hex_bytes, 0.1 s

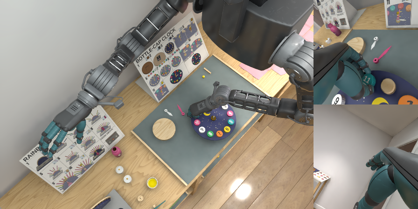R -329 790 233, -40 67 -62, -44 -74 -52, 96, tips 15 -12 123, 21 106 124, 4 106 125, -13 107 122. L 101 1380 566, 0 100 0, 98 0 18, 23, tips 15 -28 124, 23 -66 125, 5 -66 125, -10 -43 56. Base. Camera 1439, -7 91 41, 100 8 0

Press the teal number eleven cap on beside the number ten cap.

8008008008008008000008008008008008008008008008008008008008008027EF800800800E737F08BB84580D7A581F8007AE822800800800800800800
